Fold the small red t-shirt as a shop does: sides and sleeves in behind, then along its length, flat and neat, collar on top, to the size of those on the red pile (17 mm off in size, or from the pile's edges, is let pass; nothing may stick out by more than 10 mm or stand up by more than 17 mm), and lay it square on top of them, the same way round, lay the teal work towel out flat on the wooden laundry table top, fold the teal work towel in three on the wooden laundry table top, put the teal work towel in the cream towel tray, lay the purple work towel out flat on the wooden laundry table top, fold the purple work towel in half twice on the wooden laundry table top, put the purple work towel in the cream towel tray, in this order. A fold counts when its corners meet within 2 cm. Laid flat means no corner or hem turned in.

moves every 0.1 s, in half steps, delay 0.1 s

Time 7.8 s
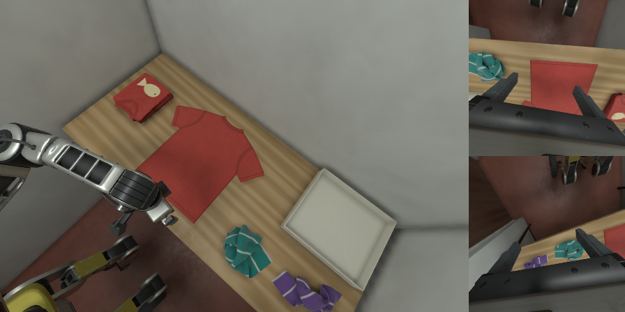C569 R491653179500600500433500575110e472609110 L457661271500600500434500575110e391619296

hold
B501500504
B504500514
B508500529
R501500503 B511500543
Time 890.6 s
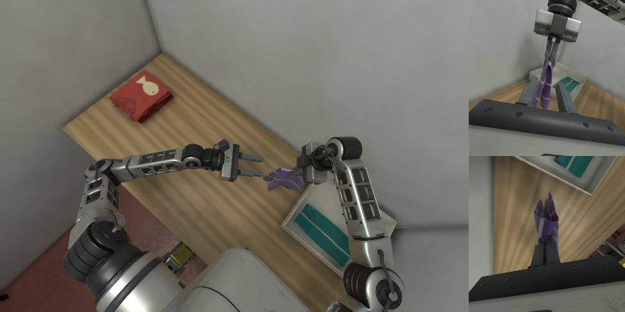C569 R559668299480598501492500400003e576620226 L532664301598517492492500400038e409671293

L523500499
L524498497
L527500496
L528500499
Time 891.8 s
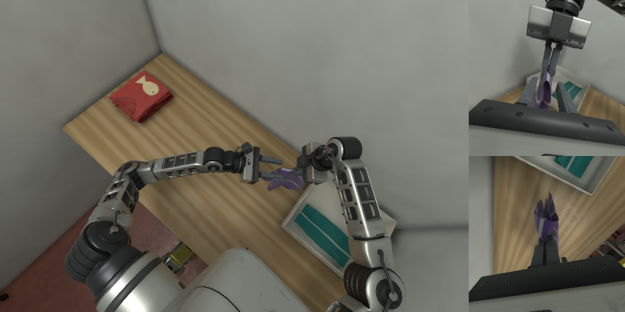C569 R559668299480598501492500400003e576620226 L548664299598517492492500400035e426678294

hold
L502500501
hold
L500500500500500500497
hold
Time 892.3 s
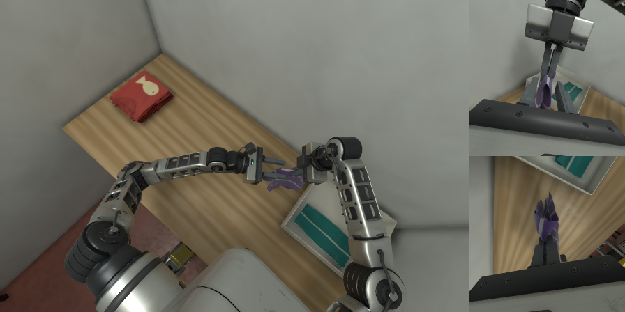C569 R559668299480598501492500400003e576620226 L550664299598517492492500400035e428678294

L500500500500500500497
hold
L500500500500500500497
hold
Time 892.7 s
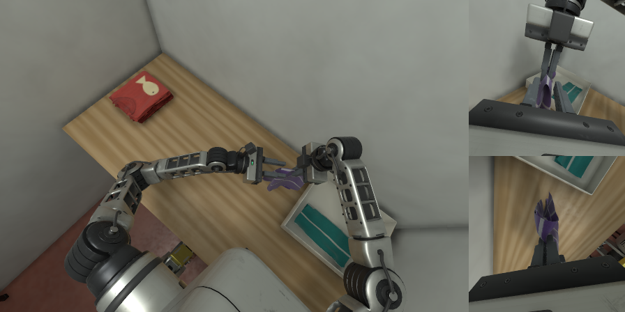C569 R559668299480598501492500400003e576620226 L550664299598517492492500400029e428678294

L500500500500500500496
hold
L500500500500500500497
hold
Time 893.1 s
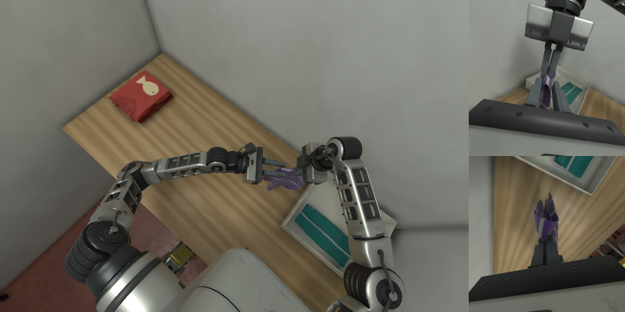C569 R559668299480598501492500400003e576620226 L550664299598517492492500400022e428678294

L500500500500500500497
hold
L500500500500500500497
hold
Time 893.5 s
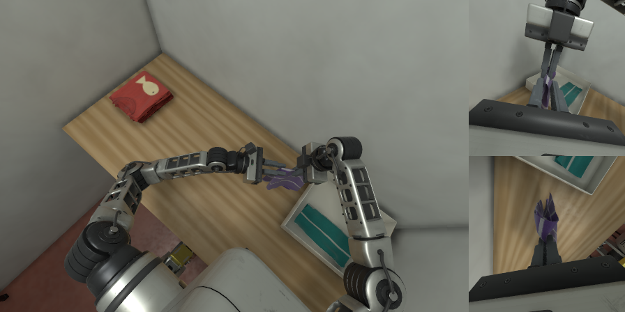C569 R559668299480598501492500400003e576620226 L550664299598517492492500400016e428678294

L500500500500500500497
hold
L500500500500500500497
hold
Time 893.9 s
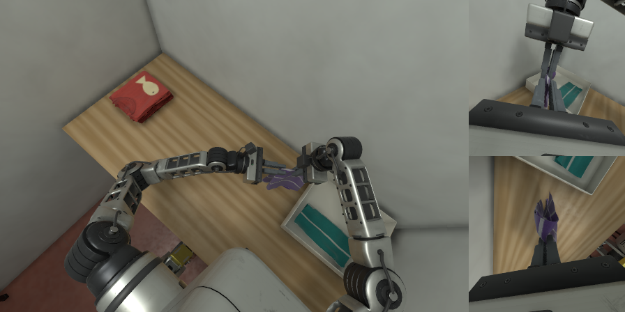C569 R559668299480598501492500400003e576620226 L550664299598517492492500400010e428678294

hold
hold
L500500500500500500497
hold
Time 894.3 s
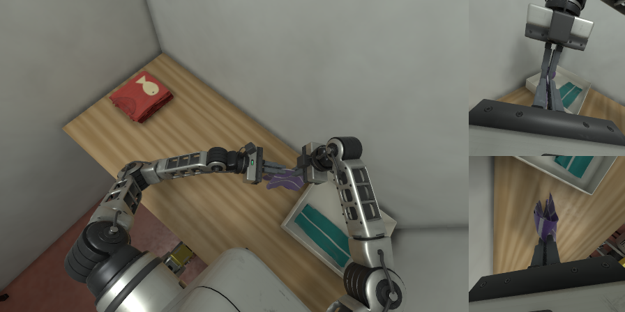C569 R559668299480598501492500400003e576620226 L550664299598517492492500400006e428678294

hold
hold
hold
L501500498500500500507
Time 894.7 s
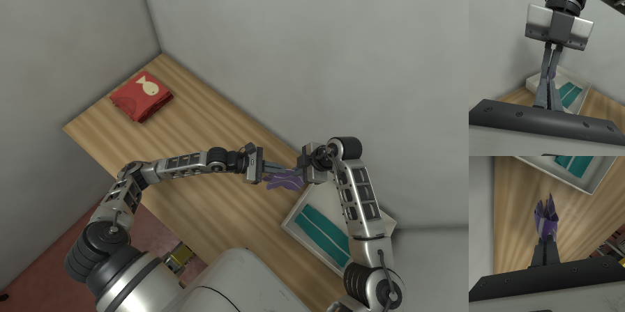C569 R559668299480598501492500400003e576620226 L550664299598517492492500400004e428678294

hold
hold
hold
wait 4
R500500500500500500510
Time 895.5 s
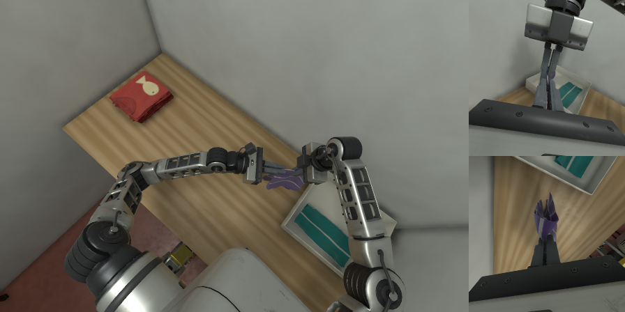C569 R559668299480598501492500400003e576620226 L550664299598517492492500400005e428678294

R500500500500500500505
R500500500500500500504
hold
R500500500500500500506
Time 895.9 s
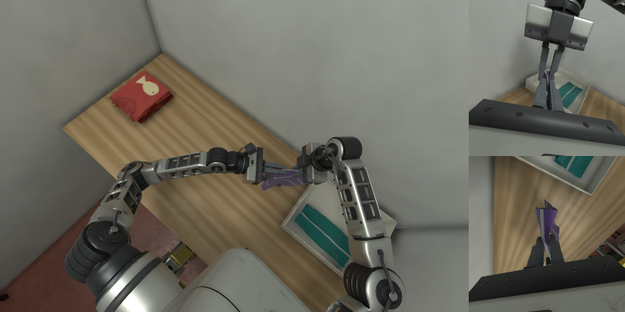C569 R559668299480598501492500400012e576620226 L550664299598517492492500400005e428679294

hold
R500500500500500500508
R500500500499500502500
R500498500500500504508
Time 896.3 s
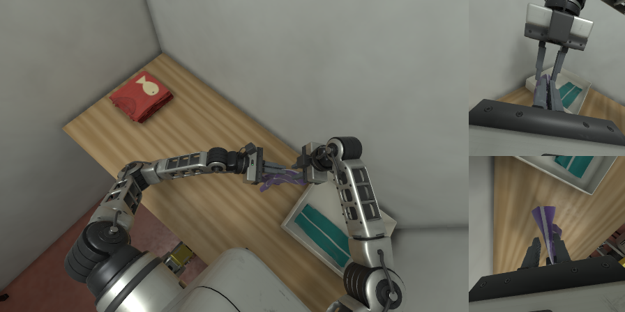C569 R559668299480598501492500400026e576620226 L550664299598517492492500400005e428679294

R500496500501500507500
R502494501501500507510
R502492501500500509500
R500490500502500510506
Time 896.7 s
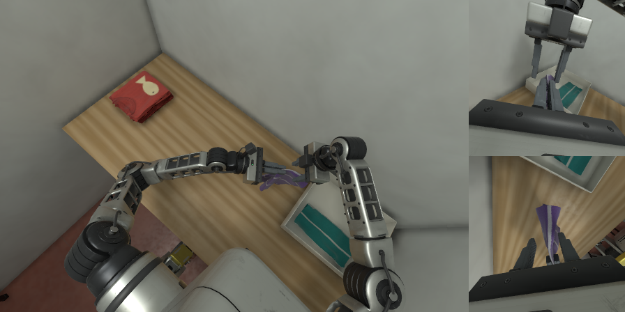C569 R559668299476597501493500400044e576621226 L550664299598517492492500400005e428679294

R500490500502500510500
R500488500500500509504
R498490499499500506500
R498492499500500504500
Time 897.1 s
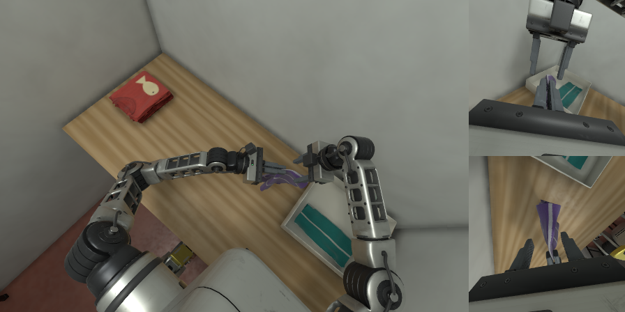C569 R559665299468595502493499400054e576621226 L550664299598517492492500400005e428679294

R500496500501500503500
hold
hold
hold
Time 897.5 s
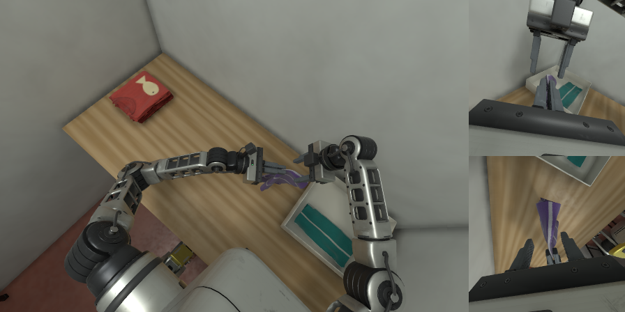C569 R559664299466594502493499400054e576621226 L550664299598517492492500400005e428679294

hold
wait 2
R500500500500504500500
R499500497500510500500
R499502497500512500500
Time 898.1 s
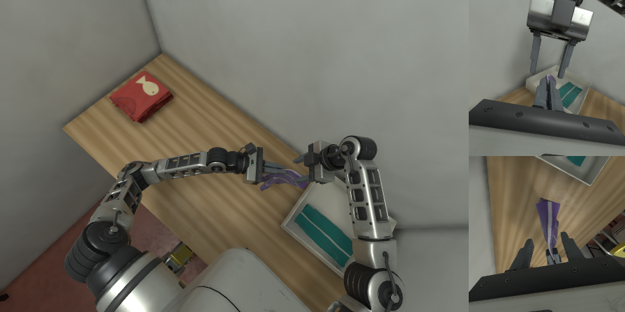C569 R559664299467594503490499400054e576621226 L550664299598517492492500400005e428679294

R499504497500514500500
R499508497499516497500
R499510497499514497500
R499510497500514500500
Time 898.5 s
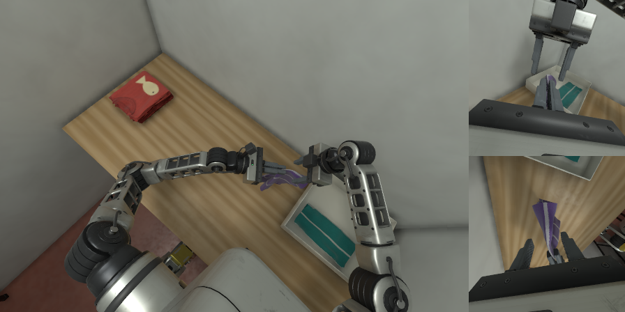C569 R559665298468595506480499402054e579621224 L550664299598517492492500400005e428678294

R498512499500512500500
R496514498499510497500
R494516499499510497497
R495518502500508500500
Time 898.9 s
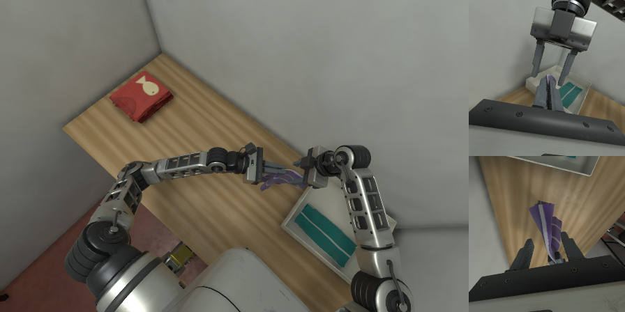C569 R558668298469595508472499404054e580622222 L550664299598517492492500400005e428678294

R494518503500506500500
R496516503499504497500
R495514502
hold
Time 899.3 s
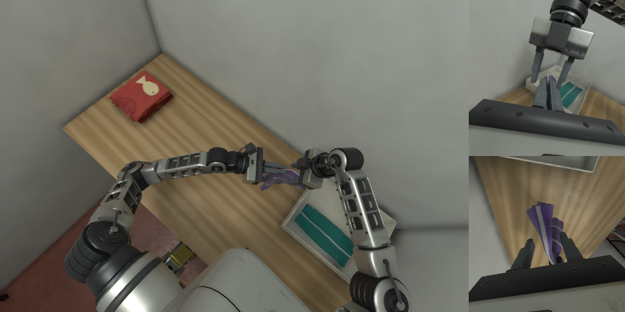C569 R557672298471595509467499406051e580624222 L550664299598517492492500400005e428679294

hold
R500500500500500500494
hold
hold
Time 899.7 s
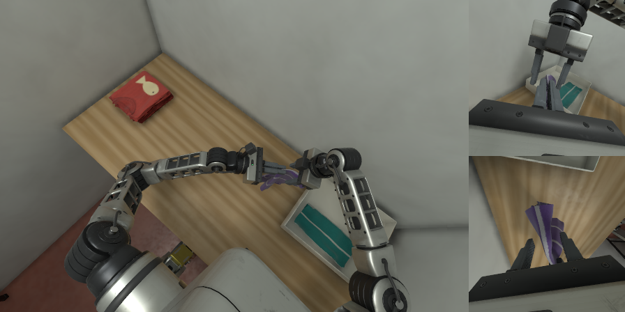C569 R557673298471595509467499406045e580624222 L550664299598517492492500400005e428679294

hold
R500500500500500500494
hold
R500500500500500500494
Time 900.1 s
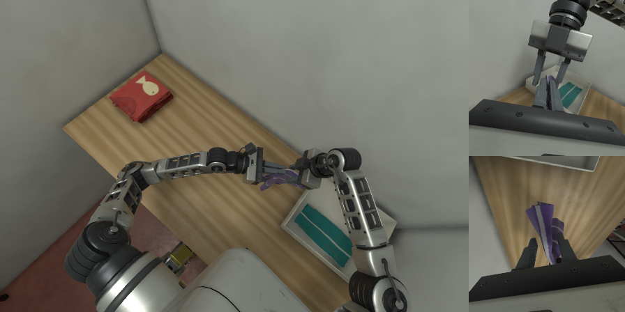C569 R557673298471595509467499406039e580624222 L550664299598517492492500400005e428679294

hold
R500500500500500500496
hold
R500500500500500500494
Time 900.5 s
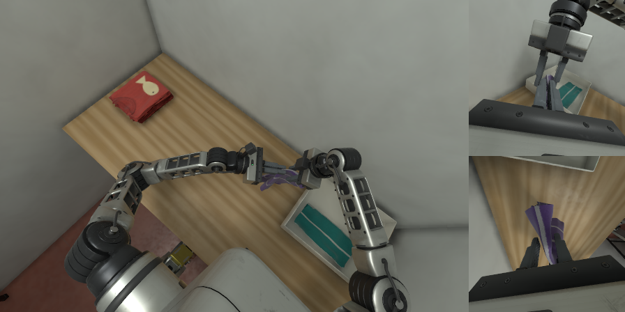C569 R557673298471595509467499406029e580624222 L550664299598517492492500400005e428679294

hold
R500500500500500500494
hold
R500500500500500500497
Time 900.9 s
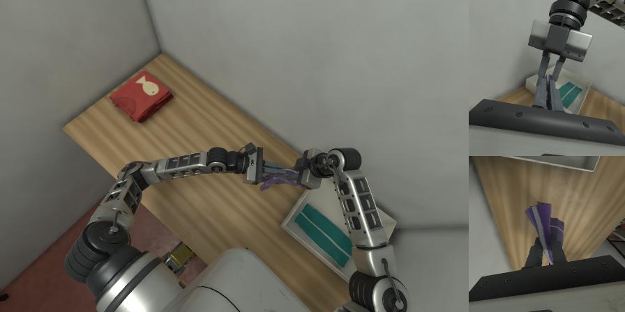C569 R557673298471595509467499406017e580624222 L550664299598517492492500400005e428679294

hold
R500500500500500500496
hold
hold
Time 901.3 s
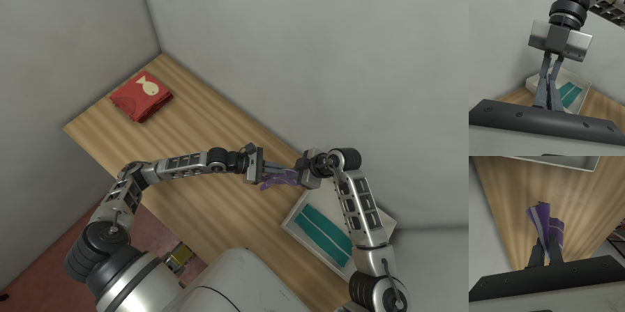C569 R557673298471595509467499406010e580624222 L550664299598517492492500400005e428679294

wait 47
R500500500500500500497
hold
hold
hold
